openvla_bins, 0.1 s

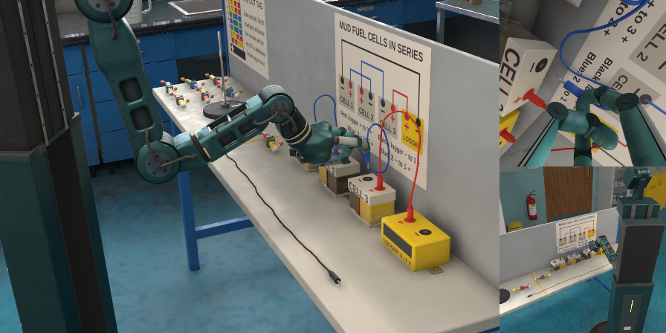R 249 -38 1524, 92 10 39, 22 -94 -27, 13, tips 0 28 104, 7 4 149, -7 4 149. Base. Camera 743, -7 -91 -40

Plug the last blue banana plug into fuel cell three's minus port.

128 129 128 129 128 128 16 128 128 128 128 128 128 128 128 128 128 128 128
